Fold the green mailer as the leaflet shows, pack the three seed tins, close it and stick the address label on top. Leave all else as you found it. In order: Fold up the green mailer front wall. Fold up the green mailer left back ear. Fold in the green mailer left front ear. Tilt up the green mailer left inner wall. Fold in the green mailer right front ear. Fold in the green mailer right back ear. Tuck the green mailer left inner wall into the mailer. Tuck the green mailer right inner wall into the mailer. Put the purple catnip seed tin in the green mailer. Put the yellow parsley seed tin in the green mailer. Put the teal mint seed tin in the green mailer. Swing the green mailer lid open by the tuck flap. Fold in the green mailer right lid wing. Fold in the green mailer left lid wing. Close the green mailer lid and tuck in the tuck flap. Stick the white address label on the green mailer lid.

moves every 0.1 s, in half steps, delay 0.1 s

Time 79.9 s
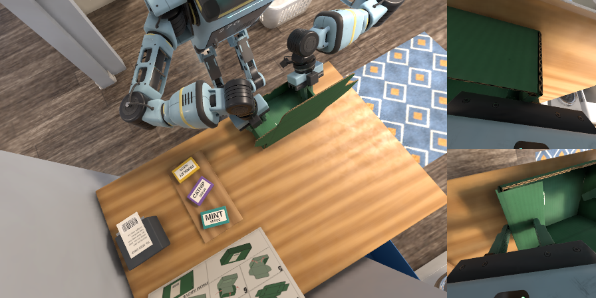C574 R516668315529596504582473550049e426637317 L564678341528583452586500550009e617638405

R501540490455508503494 L501498498498502499510
R499542489452508499500
R499536491454508498487 L499500502499500497515
R496522492473506498500 L500498500
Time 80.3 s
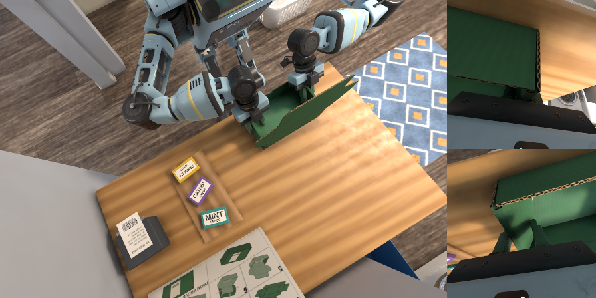C574 R516675313525591468585494552038e428638316 L564677341527583452587500550019e617638405

R492510493492502499490 L499492502
R486504491499500502490 L493472515
R482504490499500504490 L485450529e499454496
R486504491499500504490 L479438533e501424496
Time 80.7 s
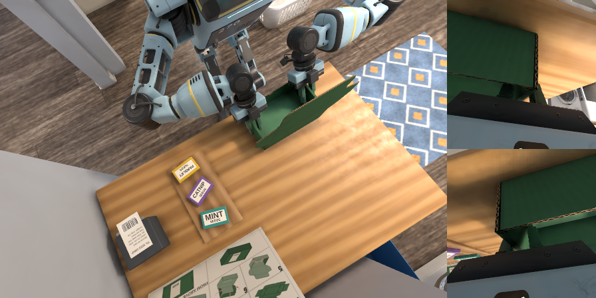C574 R515677312527586457586498550022e426639317 L563675343528583452587500550028e617636405

R491504495499502504490 L479438533e500408500
R495504496501502504492 L481444532e494420500
R497504497501500504492e504502499 L485452529e494434505
R498504499499500504494e503498499 L490472518e496462505
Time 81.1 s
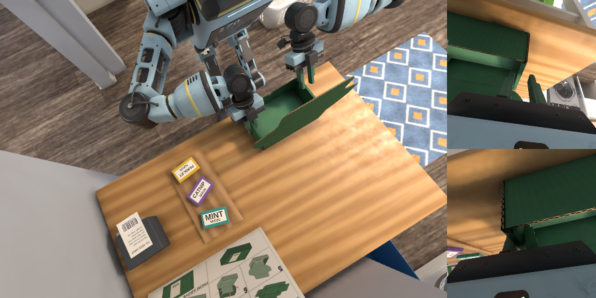C574 R514677311526586457587499550012e425639317 L559662350528583451587500550028e616619404

R500504500499500502495 Le497484501
hold
hold
R500508500499500497507
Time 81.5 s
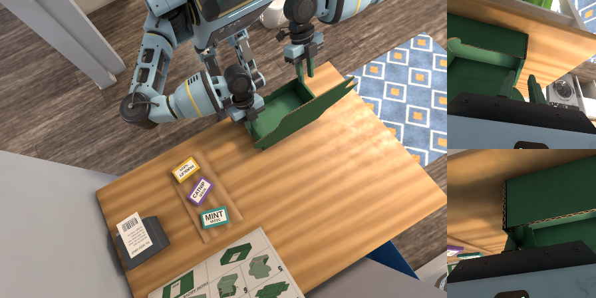C574 R513677311525586456586500550009e425639317 L558658353528583452587500550028e616614405

R500514500497500497500
R500520500495500496500
R499524502495500496500
R500524500497500497507
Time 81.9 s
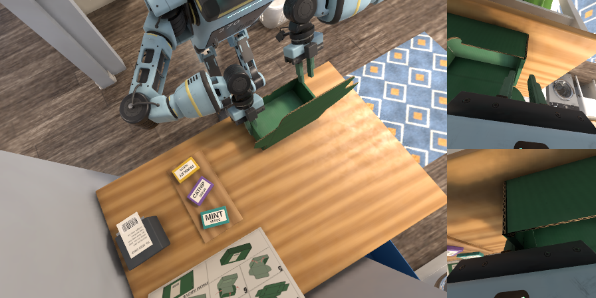C574 R513678311526585454586500550010e425639317 L558658353528583452587500550028e616614405

R500524500497500497500
R498522499
hold
hold
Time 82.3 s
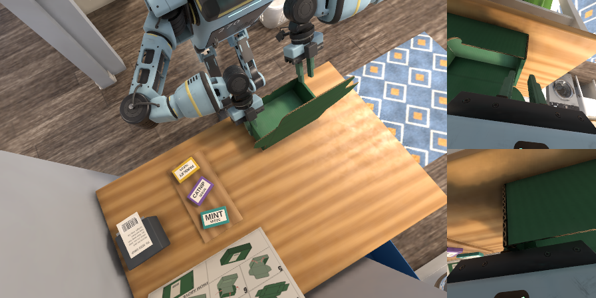C574 R514679311528584452586500550010e424641318 L558658353528583452587500550028e616614405

R498518499
R498506499
R498496499
R498492499
hold
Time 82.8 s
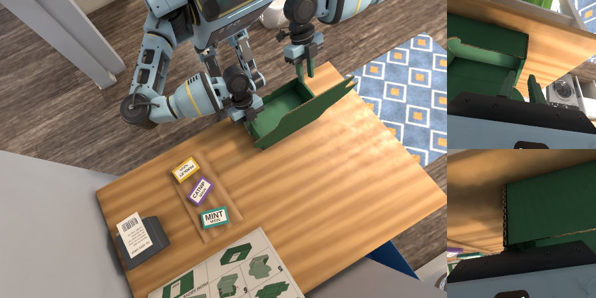C574 R513679311527584453586500550010e424640318 L558658352528583452587500550028e616615405

hold
hold
R502504501500500500490 L508490509503482516500
R500508500500500500510 L515478517509462532503
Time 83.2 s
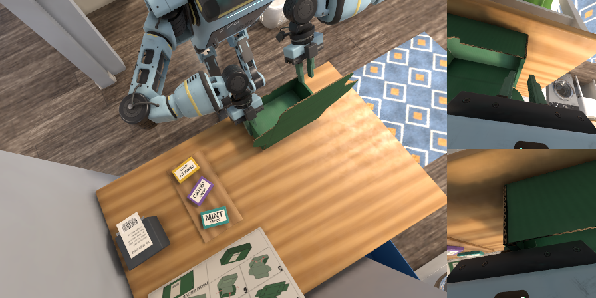C574 R513678311528583452586500550010e424640318 L558658352528583452587500550028e616614405

R499504496501500498509 L521474521511456539500
R498502493502500501512 L521476519509456538500
R495486496509502505500 L519476519509456537500
R492466504518500510500 L519474519511456537503
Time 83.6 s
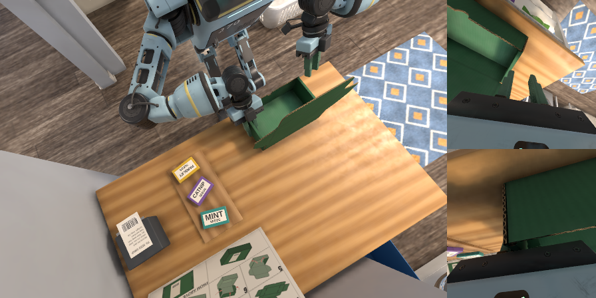C574 R513678310528584453586500550024e423640318 L562653356518592464566516573031e621616410

R489440513528500517500 L521474521511456537500
R485422520537500522500 L521476521509456537500
R471412520532500519500 L519476521509456537500
R449414507521500513500 L519476521511456537503
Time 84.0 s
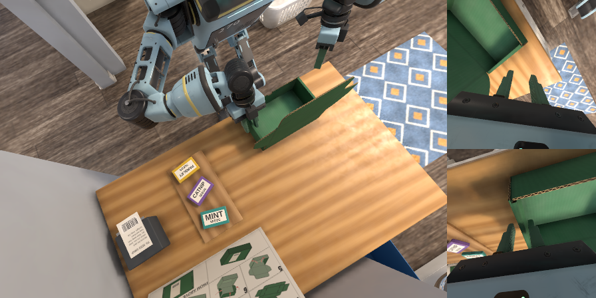C574 R511667313517594470587500550028e427633316 L566648361501597475533523592034e626618418

R422442473 L519474521511456537500e525504548
R402476437503504503504 L519474521509456537500
R400502412504528501500 L519474519509456537500
R409514402504554499527e440502525 L519476519509456537500
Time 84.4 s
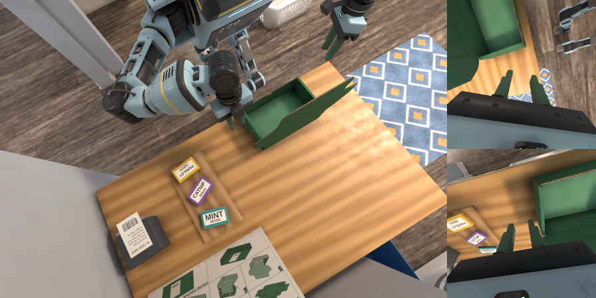C574 R496654308512597479587500549031e416627319 L570642365481596480495520598037e631619428

R423522394504570501500e464502516 L521476519509456538500
R431528388504578501534 L519476519509458537503
R438534386506580502500 L516480516508468528500
R441536383504580499500 L510488509507478519500
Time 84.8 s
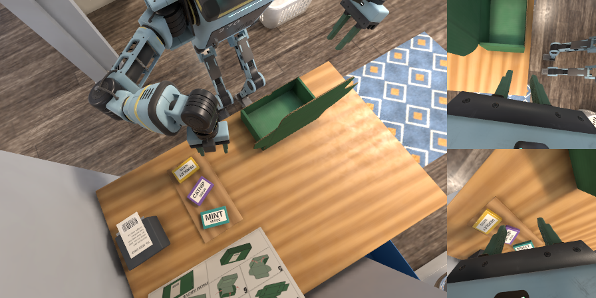C574 R480658288503598479599499511064e408628323 L574637369464591477463508593037e635622439

R445536388504578501500 L505494504503488511500
R450532400504570501500 L502498501
R471520438500542500500
hold
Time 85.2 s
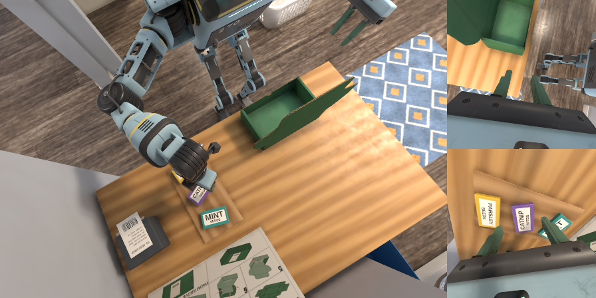C574 R465666262491599486586500450080e414630320 L576635371456586475449500586040e636623444

R501500498497502501500
hold
R503500499
R503506499
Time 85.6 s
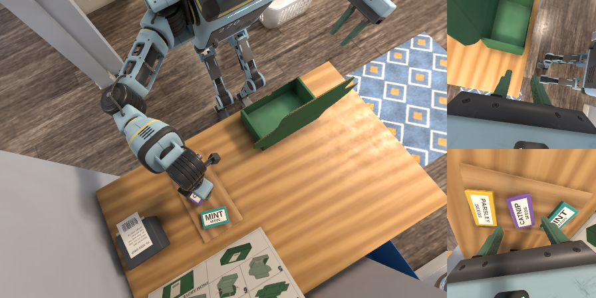C574 R464667259490599486583500444080e416630319 L576635371456586475450500586040e636623444

R503534499
R503564497500502500500
R501566498
R500546500
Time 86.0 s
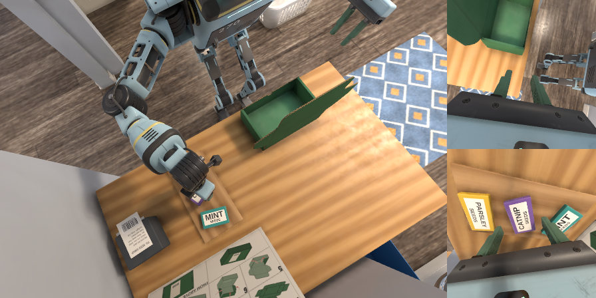C574 R464673259490598486583500444080e416633320 L576635371456586475450500586040e636623444

R500522500
hold
hold
R500500500500500500478
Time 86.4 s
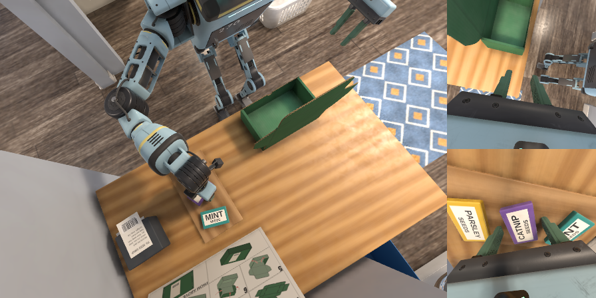C574 R464680259490598486582500443080e415635320 L576635371456586475450500586040e636623444

hold
hold
hold
R500500500500500500486
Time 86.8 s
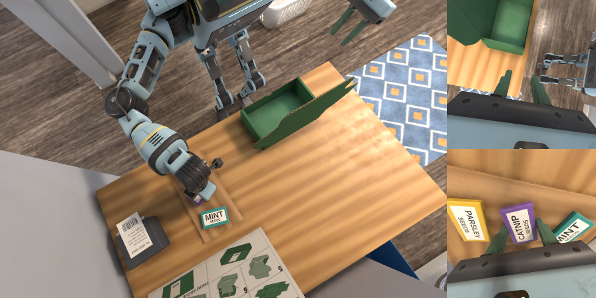C574 R464680259490598486582500443058e415635320 L576635371456586475450500586040e636623444

hold
hold
hold
R505442510500496500500
R512388529500488500500
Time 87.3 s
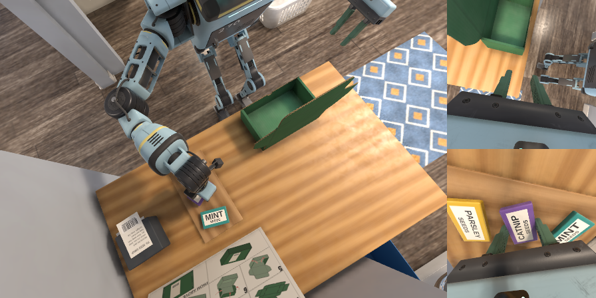C574 R464679259490598486582501443055e415635320 L576635371456586475450500586040e636623444

R529390568500470500500
R546430607500454500500e474474510
R557458625500446500500e476484509
R564472629502444501500e492478504
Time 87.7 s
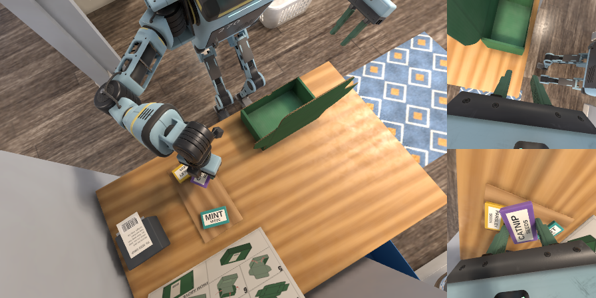C574 R472659275494598482594499466055e412628321 L576635371456586475450500586040e636623444

R578484624504444501500e514480494
R596486613503442499500e540468486
R611496598502442501500e566474477
R624496584502444501500e595476473
